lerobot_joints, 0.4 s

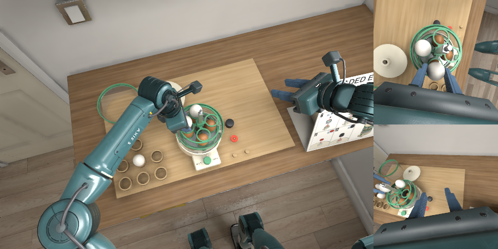R joints 114 62 -98 119 -102 60 42, 518 -198 1158, 67 26 -70, 37 -93 0, 44. L joints 103 27 -99 75 -65 79 -45, 537 80 1059, -5 -29 -95, -100 2 4, 42. Torso joints 422. Base. Camera 293 134 1682, 35 -8 -93, -28 -96 -2
{"right_j1.pos": 114.4, "right_j2.pos": 61.6, "right_j3.pos": -97.8, "right_j4.pos": 118.6, "right_j5.pos": -102.2, "right_j6.pos": 59.9, "right_j7.pos": 42.0, "right_grip.pos": 40, "left_j1.pos": 102.5, "left_j2.pos": 26.6, "left_j3.pos": -99.1, "left_j4.pos": 75.1, "left_j5.pos": -64.5, "left_j6.pos": 78.9, "left_j7.pos": -44.8, "left_grip.pos": 38, "t1.pos": 422.0, "forward.pos": 0.0, "left.pos": 0.0, "turn_left.pos": 0.0}

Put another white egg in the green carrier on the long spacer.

{"right_j1.pos": 114.4, "right_j2.pos": 61.7, "right_j3.pos": -97.8, "right_j4.pos": 118.6, "right_j5.pos": -102.2, "right_j6.pos": 59.9, "right_j7.pos": 42.0, "right_grip.pos": 40, "left_j1.pos": 103.3, "left_j2.pos": 26.3, "left_j3.pos": -100.3, "left_j4.pos": 76.0, "left_j5.pos": -64.0, "left_j6.pos": 77.3, "left_j7.pos": -43.3, "left_grip.pos": 34, "t1.pos": 422.0, "forward.pos": 0.0, "left.pos": 0.0, "turn_left.pos": 0.0}
